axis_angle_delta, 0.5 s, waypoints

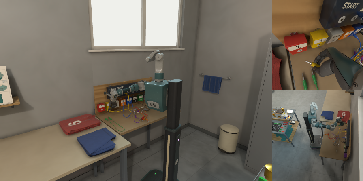R 649 19 883, 15 38 -91, 50 -83 -26, 9, tips 15 33 125, 23 57 125, 7 58 125, -10 43 56, -22 42 50. Base. Camera -601 1145 1556, 59 -76 -26, -79 -61 0

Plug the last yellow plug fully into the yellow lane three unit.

position: -0.2 -2.5 -0.8; rotation: 0.02 -0.02 -1.00 22.1; gripper: 0.0; thumb: 0.3 2.0 -0.7; index: -0.1 -1.0 -0.4; middle: -0.1 -0.9 -0.4; ring: 0.0 0.0 0.0; little: 0.0 0.0 0.0
base: 0.0 0.0 0.0
